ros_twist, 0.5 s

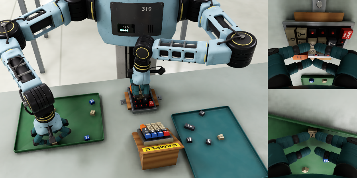R 498 -284 5, -6 -3 -100, 42 -91 0, 8, tips 19 -12 109, 19 12 109, -19 12 109, -19 -12 109. L 294 7 26, 1 -8 -100, 98 18 -1, 6, tips 19 11 109, 19 -11 109, -19 -8 108, -19 8 108. Base. Camera 1044 -3 781, -72 -1 -70, -1 100 0

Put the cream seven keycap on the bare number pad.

right_twist: {linear: {x: 0.000, y: 0.001, z: 0.001}, angular: {x: 0.00, y: 0.00, z: 0.00}}
right_gripper: {position: 0.000}
right_thumb: {thumb_x: 0.000, thumb_y: 0.003, thumb_z: -0.004}
right_index: {index_x: 0.000, index_y: -0.005, index_z: -0.006}
right_middle: {middle_x: 0.000, middle_y: -0.005, middle_z: -0.005}
right_ring: {ring_x: 0.000, ring_y: 0.005, ring_z: -0.005}
left_twist: {linear: {x: 0.000, y: 0.001, z: 0.005}, angular: {x: 0.00, y: 0.00, z: 0.00}}
left_gripper: {position: 0.006}
left_thumb: {thumb_x: 0.000, thumb_y: 0.001, thumb_z: 0.002}
left_index: {index_x: 0.000, index_y: -0.002, index_z: 0.000}
left_middle: {middle_x: 0.000, middle_y: 0.005, middle_z: 0.002}
left_ring: {ring_x: 0.000, ring_y: -0.006, ring_z: 0.002}
cmd_vel: {linear: {x: 0.000, y: 0.000}, angular: {z: 0.000}}
